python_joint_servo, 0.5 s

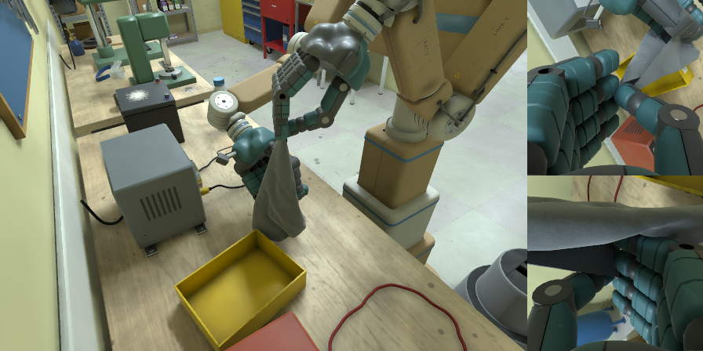R joints 38 -4 49 60 -89 72, 521 102 1029, -23 84 -50, 33 -42 -85, 0, tips 0 -12 181, 43 8 184, 14 8 184, -14 8 184, -43 8 184. L joints 25 -4 126 5 -111 -19, 550 129 1236, 59 -21 -78, -66 44 -62, 0, tips 0 13 181, 43 -6 184, 14 -6 184, -14 -6 184, -43 -6 184. Torso joints 747. Camera 823 552 1514, -36 -69 -63, -87 50 -6
right.servo_j([0.656, -0.069, 0.863, 1.048, -1.561, 1.260])
right.gripper.move(0.000)
right.move_thumb(0.000, -0.012, 0.181)
right.move_index(0.043, 0.008, 0.184)
right.move_middle(0.014, 0.008, 0.184)
right.move_ring(-0.014, 0.008, 0.184)
right.move_little(-0.043, 0.008, 0.184)
left.servo_j([0.430, -0.078, 2.203, 0.087, -1.941, -0.337])
left.gripper.move(0.000)
left.move_thumb(0.000, 0.013, 0.181)
left.move_index(0.043, -0.006, 0.184)
left.move_middle(0.014, -0.006, 0.184)
left.move_ring(-0.014, -0.006, 0.184)
left.move_little(-0.043, -0.006, 0.184)
torso.move(0.747)

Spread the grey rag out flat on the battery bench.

right.servo_j([0.607, -0.083, 1.074, 0.876, -1.665, 1.320])
right.move_thumb(0.000, -0.001, 0.177)
right.move_index(0.043, 0.003, 0.183)
right.move_middle(0.014, 0.003, 0.183)
right.move_ring(-0.014, 0.003, 0.183)
right.move_little(-0.043, 0.003, 0.183)
left.servo_j([0.444, 0.007, 2.182, 0.222, -1.951, 0.024])
left.move_thumb(0.000, 0.003, 0.177)
left.move_index(0.043, -0.001, 0.182)
left.move_middle(0.014, -0.001, 0.182)
left.move_ring(-0.014, -0.001, 0.182)
left.move_little(-0.043, -0.001, 0.182)
